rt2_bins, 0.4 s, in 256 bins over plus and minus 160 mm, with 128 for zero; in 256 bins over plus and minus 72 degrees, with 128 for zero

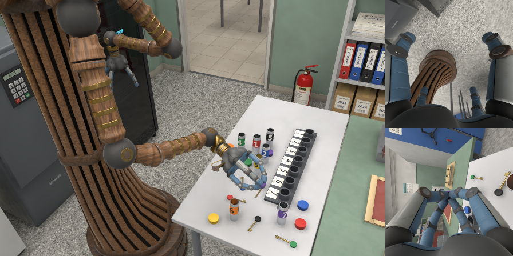R 642 -380 991, 64 -73 -25, 27 52 -81, 7, tips 0 -14 175, 16 -1 176, 0 13 176, -15 0 176. L -48 550 947, 0 0 -100, 38 93 0, 195, tips 0 110 179, 110 0 179, 0 -110 179, -110 0 179. Base. Camera 432 -1241 1937, -3 79 -61, 100 -1 -6

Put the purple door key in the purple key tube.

0 176 108 130 125 101 126 255 128 128 128 128 128 128 128 128 128 128 128 128 128 128 128 128 128 128 0 128 128 128 128 128 128 128 128 128 128 128 128 128 128 128
